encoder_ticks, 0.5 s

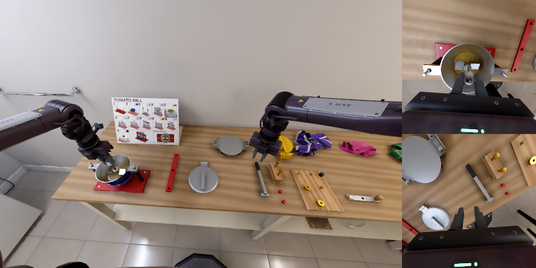R joints 108 35 -126 87 -66 16 -9, 540 -223 201, 0 0 -100, -50 -87 0, 24. L joints 101 68 -117 79 -72 13 -78, 482 461 175, 0 -10 -99, 1 -99 10, 23. Torso joints 880. Base. Head 4 45. Camera 138 8 733, 71 5 -71, 7 -100 0
3282,2444,620,3043,1300,2232,1948,24,3197,2822,714,2950,1223,2194,1163,23,880,0,0,2048,2097,2557

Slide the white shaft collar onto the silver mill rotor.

3279,2444,619,3042,1302,2230,1949,24,3150,2789,676,2966,1300,2123,1218,0,882,0,0,2048,2096,2557
